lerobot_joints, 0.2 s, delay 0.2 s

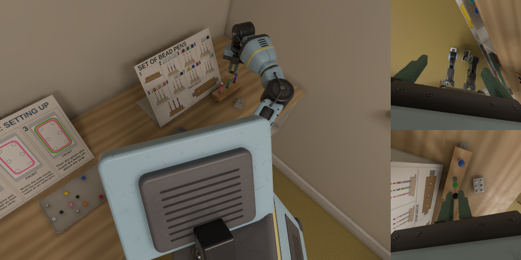R joints 108 128 -73 64 -83 98 -139, 21 -813 939, 0 0 -100, -97 23 0, 11. L joints 152 38 -78 124 126 -100 92, 339 135 1044, 0 0 -100, 0 -100 0, 110. Torso joints 308. Base. Camera 217 66 1741, -4 -55 -83, -100 -5 8
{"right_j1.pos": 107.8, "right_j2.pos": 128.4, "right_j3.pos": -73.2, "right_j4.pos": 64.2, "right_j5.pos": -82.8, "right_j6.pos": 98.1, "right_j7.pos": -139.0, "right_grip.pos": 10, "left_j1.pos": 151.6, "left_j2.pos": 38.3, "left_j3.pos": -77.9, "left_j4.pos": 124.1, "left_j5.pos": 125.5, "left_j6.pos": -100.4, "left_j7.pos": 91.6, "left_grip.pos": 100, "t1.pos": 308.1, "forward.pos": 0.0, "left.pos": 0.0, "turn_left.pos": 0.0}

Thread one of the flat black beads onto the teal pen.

{"right_j1.pos": 108.2, "right_j2.pos": 128.4, "right_j3.pos": -73.9, "right_j4.pos": 64.6, "right_j5.pos": -82.9, "right_j6.pos": 97.6, "right_j7.pos": -138.9, "right_grip.pos": 0, "left_j1.pos": 151.6, "left_j2.pos": 38.2, "left_j3.pos": -77.9, "left_j4.pos": 124.0, "left_j5.pos": 125.5, "left_j6.pos": -100.4, "left_j7.pos": 91.6, "left_grip.pos": 100, "t1.pos": 308.1, "forward.pos": 0.0, "left.pos": 0.0, "turn_left.pos": 0.0}
